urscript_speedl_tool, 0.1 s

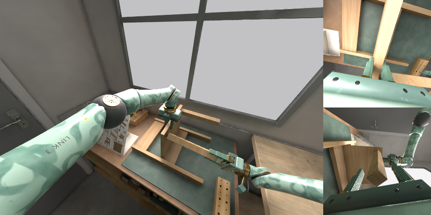R 228 487 282, -89 -6 46, -9 -95 -29, 78. L 43 459 439, -1 100 0, 89 0 -46, 20. Base. Head 3 36. Camera 733, 0 59 80, 100 0 0

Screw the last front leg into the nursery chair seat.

speedl(in_tool([0.000, 0.000, 0.000, 0.01, -0.04, 2.13]), a=5) # right
rq_move(73) # right
speedl(in_tool([0.000, 0.000, 0.000, 0.00, 0.00, 0.00]), a=5) # left
rq_move(255) # left
set_base([0.000, 0.000, 0.00])
set_head([0.00, 0.00])
